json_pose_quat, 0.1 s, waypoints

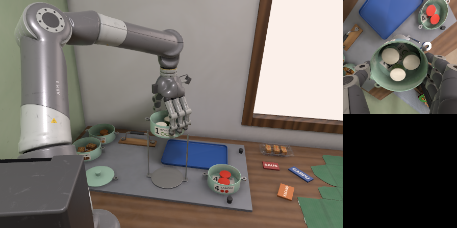R 557 -257 294, 0 0 -100, -87 -50 0, 125, tips 0 -77 176, 30 65 178, 0 72 178, -30 66 178. Base. Camera -344 -183 777, 89 -9 -45, -9 -100 1
{"arm": {"position": [0.557, -0.257, 0.294], "rotation": [0.001, -0.866, 0.499, -0.001], "gripper": 0.125, "thumb": [0.000, -0.077, 0.176], "index": [0.030, 0.065, 0.178], "middle": [0.000, 0.072, 0.178], "ring": [-0.030, 0.066, 0.178]}, "base": [0.000, 0.000, 0.000]}

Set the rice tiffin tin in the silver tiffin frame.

{"arm": {"position": [0.559, -0.258, 0.256], "rotation": [0.000, -0.864, 0.503, -0.001], "gripper": 0.110, "thumb": [0.000, -0.054, 0.178], "index": [0.030, 0.053, 0.178], "middle": [0.000, 0.058, 0.179], "ring": [-0.030, 0.055, 0.179]}}
